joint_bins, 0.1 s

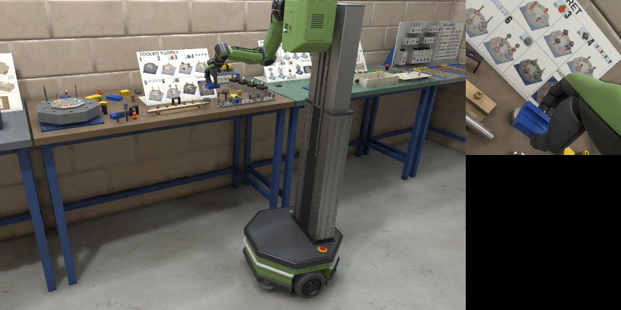R joints -10 42 120 -108 78, 347 -436 980, -13 -11 -99, 30 -95 6, 34, tips 15 21 124, 23 71 125, 6 71 125, -10 43 55. Torso joints 837. Base. Camera 857 1535 1472, -28 -87 -41, -95 30 3

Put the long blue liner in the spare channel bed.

128 128 128 128 128 52 128 128 128 128 128 128 128 128 128 128 128 128 128 103 128 125
